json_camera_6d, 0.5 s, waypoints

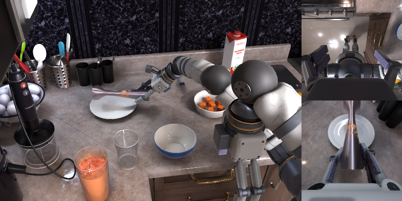R -45 -17 1269, -70 50 52, 10 -64 76, 44. L 164 155 619, 1 80 60, -13 -60 79, 120. Camera 818, -1 -80 -60
{"right": {"position": [-0.045, -0.017, 1.269], "rotation": [-0.711, -0.582, -0.394, 0.103, -0.641, 0.760], "gripper": 0.044}, "left": {"position": [0.164, 0.155, 0.619], "rotation": [-0.991, 0.087, -0.097, -0.130, -0.596, 0.792], "gripper": 0.120}}

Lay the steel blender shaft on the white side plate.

{"right": {"position": [-0.043, 0.000, 1.283], "rotation": [-0.705, -0.586, -0.399, 0.103, -0.641, 0.761], "gripper": 0.031}, "left": {"position": [0.164, 0.155, 0.619], "rotation": [-0.991, 0.087, -0.097, -0.130, -0.596, 0.792], "gripper": 0.120}}
